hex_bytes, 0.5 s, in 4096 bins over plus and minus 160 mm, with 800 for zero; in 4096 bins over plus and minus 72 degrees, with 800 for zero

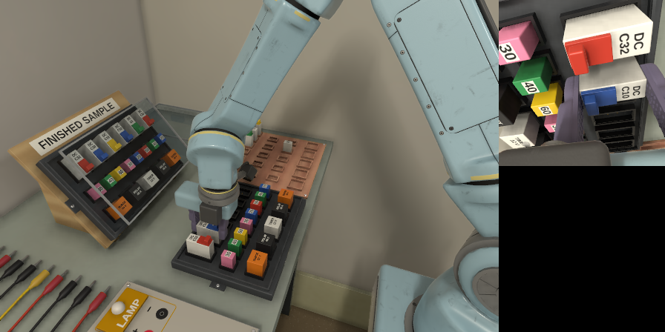R -48 451 437, -1 100 1, -94 -1 35, 45. Base. Camera 1351, 1 57 82, 100 -1 0

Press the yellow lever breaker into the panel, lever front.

8037F77C78008008004E7800800800
